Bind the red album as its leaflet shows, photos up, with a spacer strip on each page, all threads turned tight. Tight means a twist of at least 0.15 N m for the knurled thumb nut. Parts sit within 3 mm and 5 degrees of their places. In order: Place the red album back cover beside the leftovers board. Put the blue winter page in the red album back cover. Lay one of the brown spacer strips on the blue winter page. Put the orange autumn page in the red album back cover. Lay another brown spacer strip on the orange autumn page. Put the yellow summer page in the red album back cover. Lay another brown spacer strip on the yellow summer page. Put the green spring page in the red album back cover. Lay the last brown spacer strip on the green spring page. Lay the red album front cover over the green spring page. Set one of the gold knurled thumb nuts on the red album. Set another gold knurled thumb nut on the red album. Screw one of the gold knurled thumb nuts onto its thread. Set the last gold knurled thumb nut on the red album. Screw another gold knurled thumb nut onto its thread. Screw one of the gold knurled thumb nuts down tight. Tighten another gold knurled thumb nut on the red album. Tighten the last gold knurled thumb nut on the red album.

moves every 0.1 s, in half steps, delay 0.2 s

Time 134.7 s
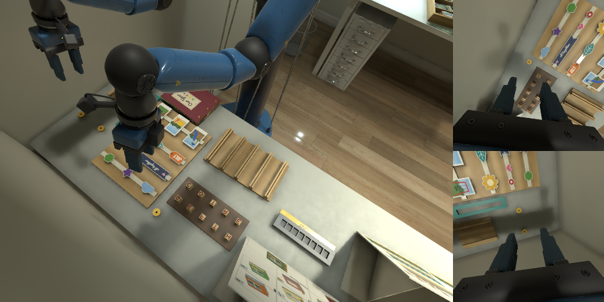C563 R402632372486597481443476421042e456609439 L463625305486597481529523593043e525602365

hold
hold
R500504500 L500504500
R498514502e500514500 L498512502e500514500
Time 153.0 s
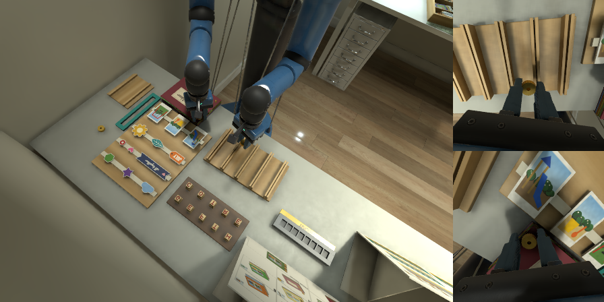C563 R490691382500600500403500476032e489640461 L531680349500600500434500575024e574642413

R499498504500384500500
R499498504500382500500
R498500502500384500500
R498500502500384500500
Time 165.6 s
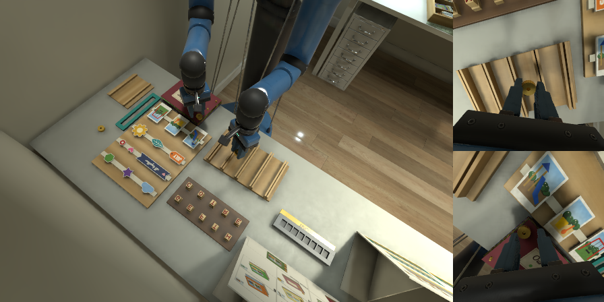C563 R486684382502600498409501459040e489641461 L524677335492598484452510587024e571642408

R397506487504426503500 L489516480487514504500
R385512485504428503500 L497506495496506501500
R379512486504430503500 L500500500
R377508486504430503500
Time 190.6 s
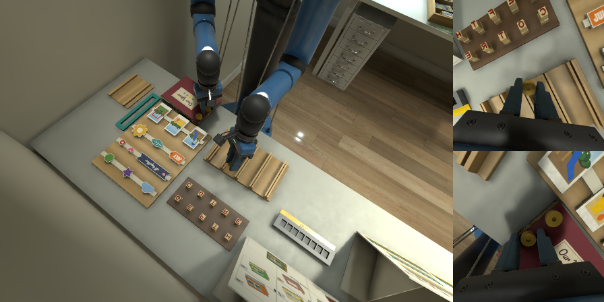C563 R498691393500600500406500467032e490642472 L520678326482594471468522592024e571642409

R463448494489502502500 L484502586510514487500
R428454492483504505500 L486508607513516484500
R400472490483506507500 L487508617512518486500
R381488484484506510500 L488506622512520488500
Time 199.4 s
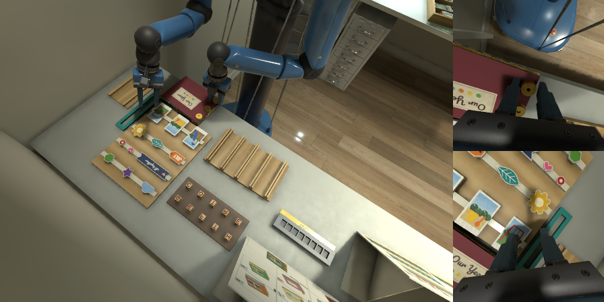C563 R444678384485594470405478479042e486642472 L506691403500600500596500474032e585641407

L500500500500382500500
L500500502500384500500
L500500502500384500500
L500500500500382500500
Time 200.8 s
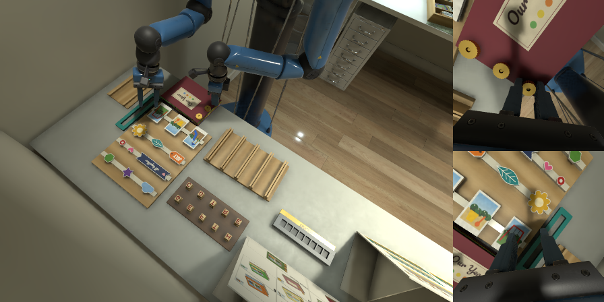C563 R444678384485594470405478479042e486642472 L506691403500600500520500598024e585641407

L500500500500616500500
L500500500500618500500
L500500500500618500500
L500500500500616500500
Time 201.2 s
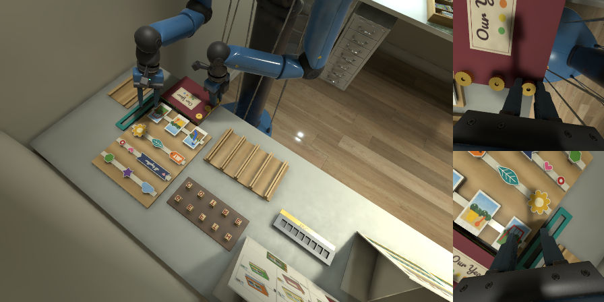C563 R444678384485594470405478479042e486642472 L506691403500600500571500571024e585641407

L500500500500616500500
L500500500500618500500
L500500500500618500500
L500500500500618500500
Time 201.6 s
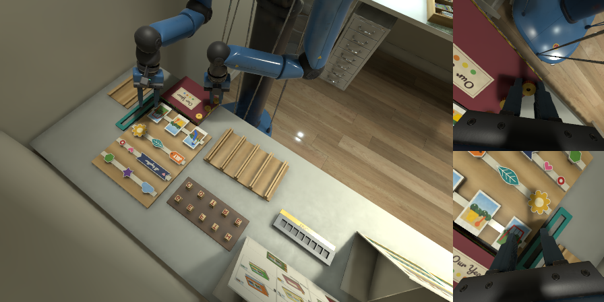C563 R444678384485594470405478479042e486642472 L506691403500600500599500490024e585641407

L500500500500618500500
L500500500500616500500
L500500500500616500500
L500500500500618500500
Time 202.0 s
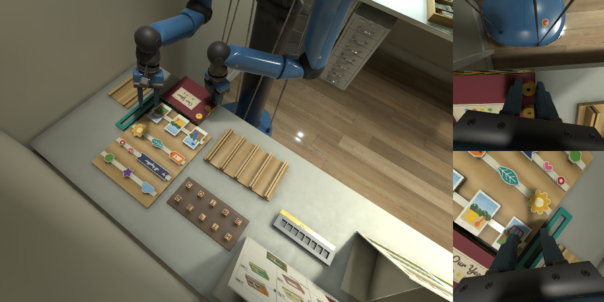C563 R444678384485594470405478479042e486642472 L506691403500600500554500416024e585641407

L500500500500618500500
L500500500500618500500
L500500500500618500500
L500500502500616498500
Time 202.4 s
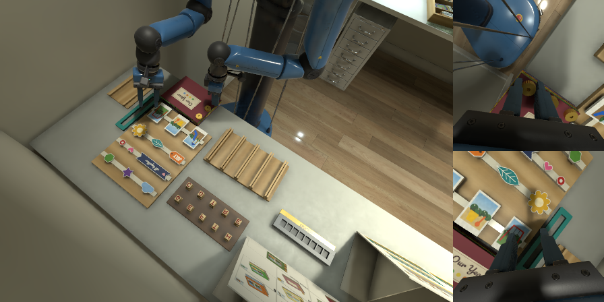C563 R444678384485594470405478479042e486642472 L506691403500600500469500405024e585641407

L500500502500616498500
L500500500500618500500
L500500500500618500500
L500500500500618498500
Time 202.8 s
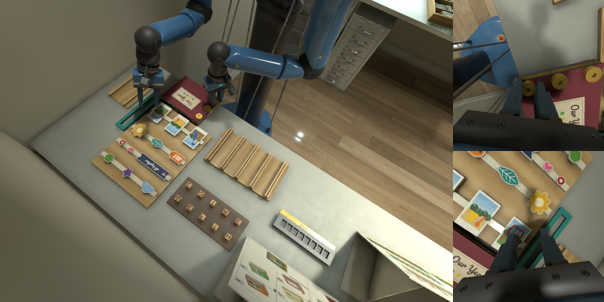C563 R444678384485594470405478479042e486642472 L506691403500600500403500475024e585641407

L500500500500618498500
L500500500500616500500
L500500500500616500500
L500500500500610500510
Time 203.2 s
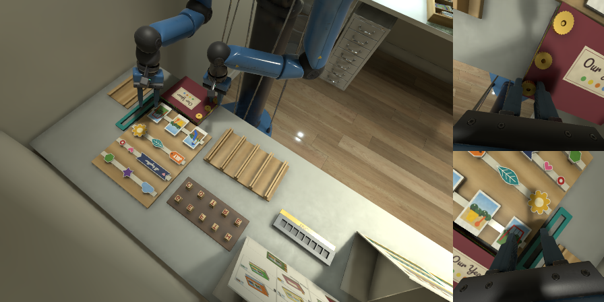C563 R444678384485594470405478479042e486642472 L506691403500600500420500560024e585641407

L502500500500570500508
hold
L502500500500504500500
hold
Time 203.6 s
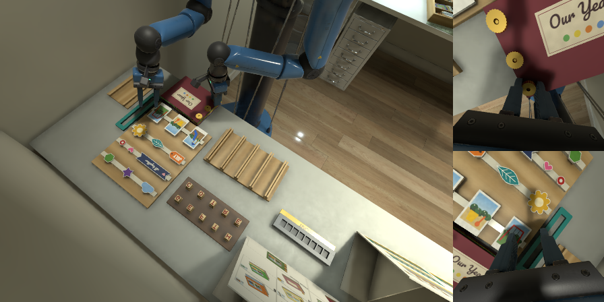C563 R444678384485594470405478479042e486642472 L506691403500600500471500596024e585641407

L500500500
hold
hold
hold
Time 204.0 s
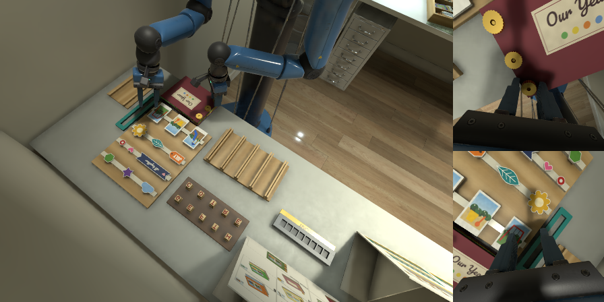C563 R444678384485594470405478479042e486642472 L506691403500600500472500596032e585641407

L500498500500454500500
L500498500500410500500
L498500500500396500500
L498500500500394500500
L500500500500392500500
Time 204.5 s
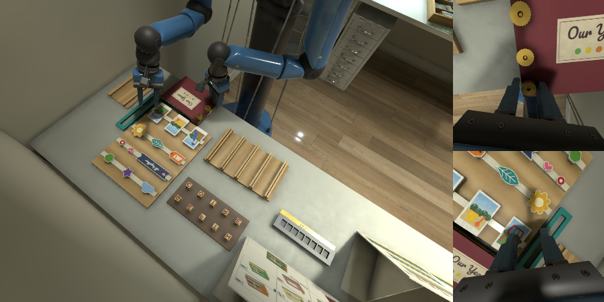C563 R444678384485594470405478479042e486642472 L506691403500600500427500568032e585641407

L500498500500392500500
L500498500500394500500
L500500500500394500500
L500500500500394500500
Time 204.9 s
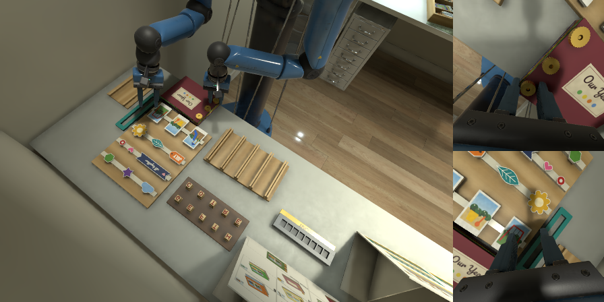C563 R444678384485594470405478479042e486642472 L506691403500600500400500493032e585641407

L500500500500392500500
L500500500500392500500
L500500500500394500500
L500500500500394500500
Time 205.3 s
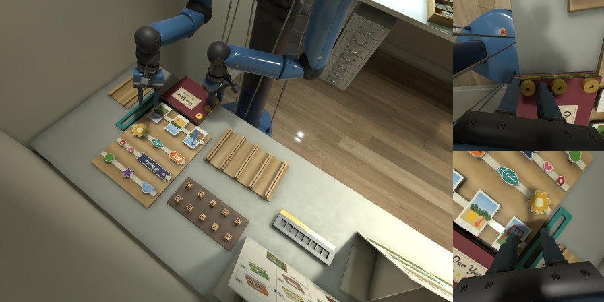C563 R444678384485594470405478479042e486642472 L506691403500600500429500430032e585641407

L500500500500392500500
L500498500500392500500
L500498500500394500500
L500500500500394500500
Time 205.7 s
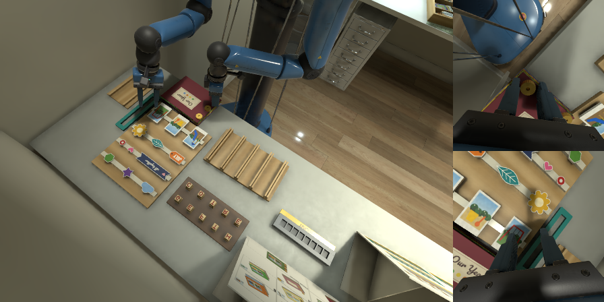C563 R444678384485594470405478479042e486642472 L506691403500600499513499401032e585641407

L500500500500392500500
L500500500500392500500
L500500500500394500500
L500500500500394502500
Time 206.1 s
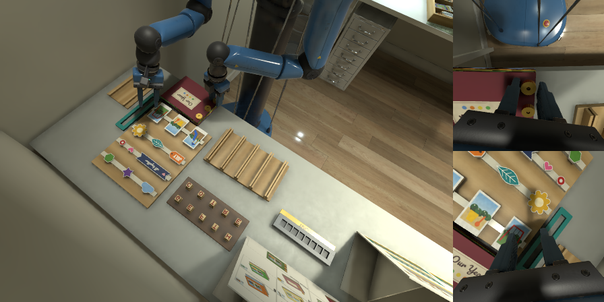C563 R444678384485594470405478479042e486642472 L506691403501600500574499433032e585641407

L500498500500400502468
L502498500500438500500
hold
hold
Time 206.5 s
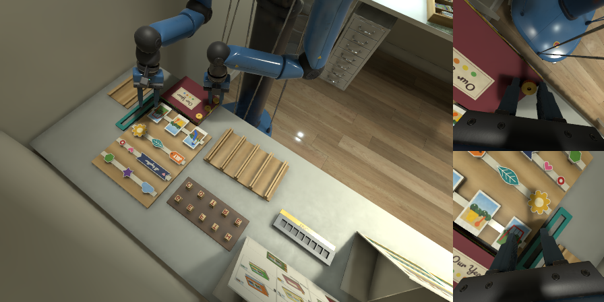C563 R444678384485594470405478479042e486642472 L506691403500600500600500501032e585641407

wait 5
L500500500
hold
hold
L500500500500550500500
L500500500500600500500
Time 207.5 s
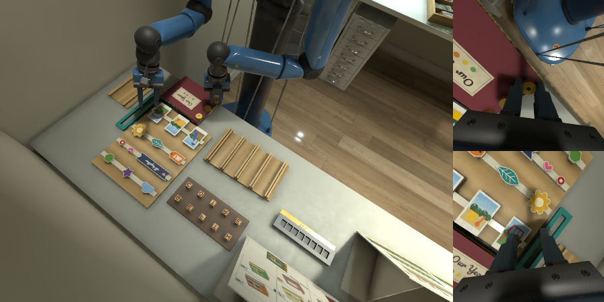C563 R444678384485594470405478479042e486642472 L506691403500600500600500504024e585641407

L500500500500616500500
L500500500502616500500
L502500500500616500500
L502500500500618500500
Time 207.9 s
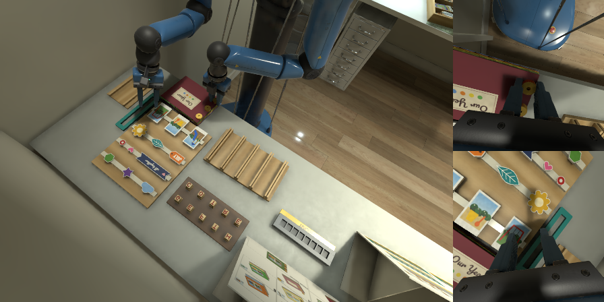C563 R444678384485594470405478479042e486642472 L506691403500600500579500439024e585641407

L502500498500618500500
L500500498500618500500
L500500500500618498500
L500500500500618498500
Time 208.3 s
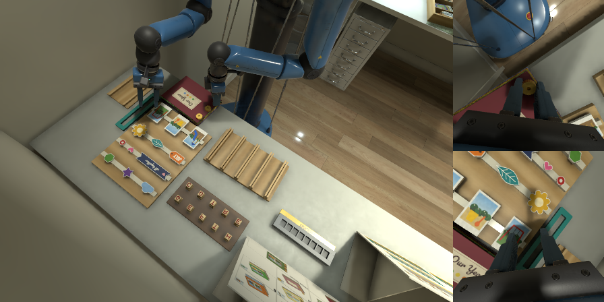C563 R444678384485594470405478479042e486642472 L506691403500600500502500400024e585641407

L500500500500618500500
L500500500500616500500
L500500500500616500500
L500500500500618500500
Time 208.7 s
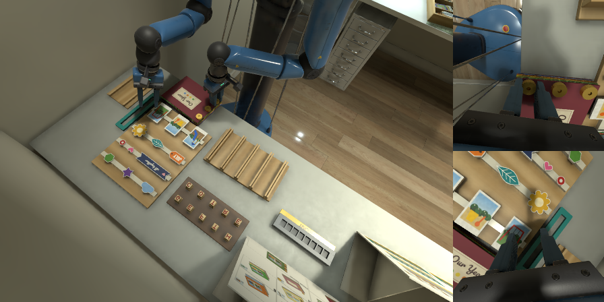C563 R444678384485594470405478479042e486642472 L506691403500600500423500436024e585641407

L498500500500618500500
L498500500500618500500
L498500500500618500500
L500500500500618500500
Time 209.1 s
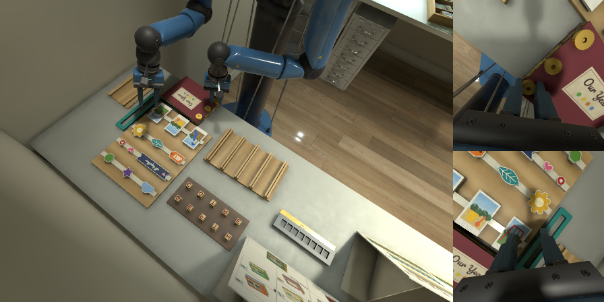C563 R444678384485594470405478479042e486642472 L506691403500600500402500519024e585641407

L500500500500618500500
L500500500500610500510
L498500500500568500509
L498500502500524500500
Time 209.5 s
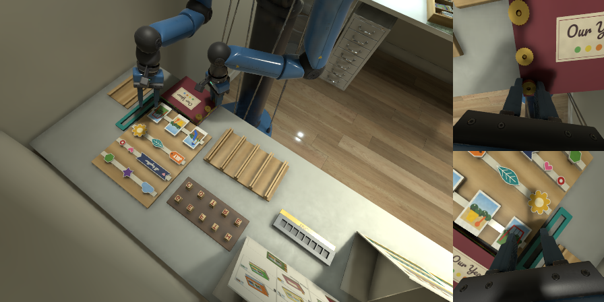C563 R444678384485594470405478479042e486642472 L506691403500600500453500588024e585641407

hold
L500500500
hold
hold
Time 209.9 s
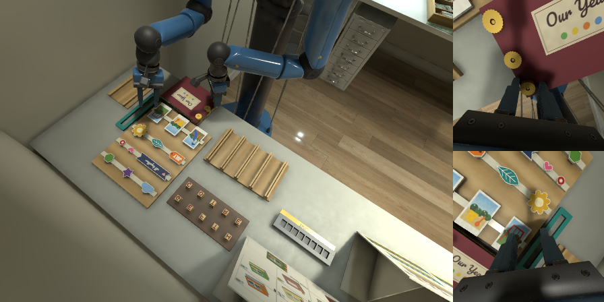C563 R444678384485594470405478479042e486642472 L506691403500600500472500596033e585641407

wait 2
R517490521493496493500 L500500500500452500500
R535486544486492486460 L500500500500404500500
R555506572485490481460 L502500502500388500500
R570528593487490480460 L502500502500386500500
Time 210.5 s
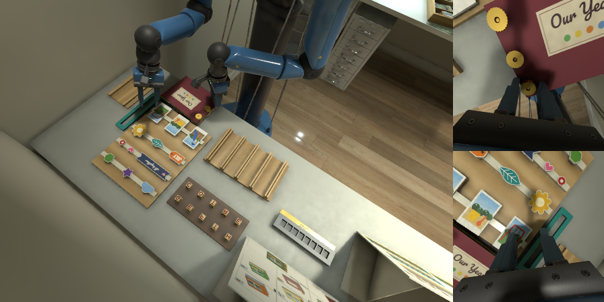C563 R446677387489593466404481478042e489642478 L506691402500600500449500586033e585641407

R580528604489492480500 L502498500500384500500
R577522598489494480465 L500498500500384500500
R557528570489494482500 L500500500500386500500
R536536540490494484500 L500500500500386498500
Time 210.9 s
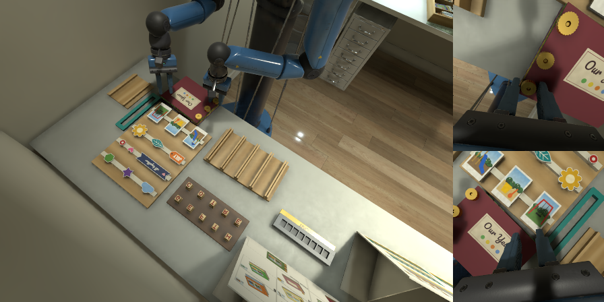C563 R459681405503591458404491473020e501640495 L506691403500600500404500527033e585641407

R517526519 L500500498500386498500
R503510505499500496500 L498500498500386500500
L498500500500384500500
L500500502500384500500
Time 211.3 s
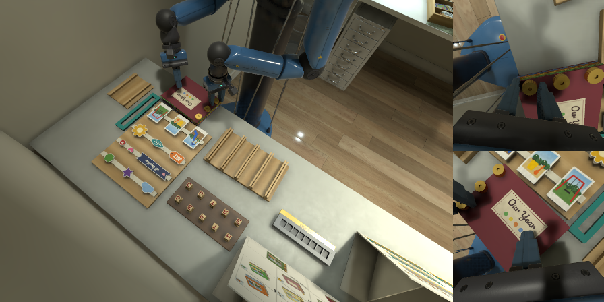C563 R468687416515587452405500470000e512635504 L506691403500600500424500435033e585641407

L500500500500386500500
L500500500500386500500
L500500500500384500500
L500500500500384500500
